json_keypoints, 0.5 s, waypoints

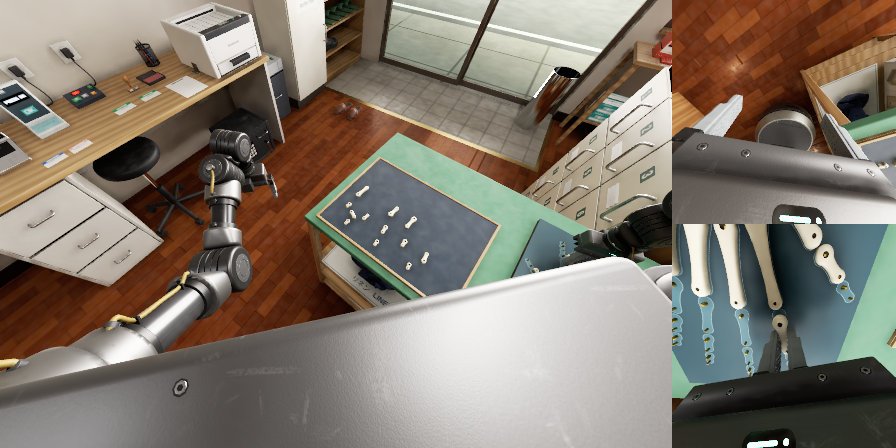R 212 -727 50, 0 0 -100, 59 81 0, 10. L 614 154 70, 0 0 -100, 0 -100 0, 110. Base. Camera 116 -14 662, 50 -10 -86, -20 -98 0
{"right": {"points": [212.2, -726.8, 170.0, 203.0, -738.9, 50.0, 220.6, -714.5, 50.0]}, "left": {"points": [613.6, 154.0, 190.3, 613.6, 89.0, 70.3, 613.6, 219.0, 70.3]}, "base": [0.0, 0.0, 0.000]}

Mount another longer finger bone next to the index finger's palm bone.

{"right": {"points": [211.1, -728.5, 164.2, 204.6, -737.0, 44.3, 216.5, -721.0, 44.2]}, "left": {"points": [613.8, 154.2, 190.3, 613.8, 89.2, 70.3, 613.8, 219.2, 70.3]}}
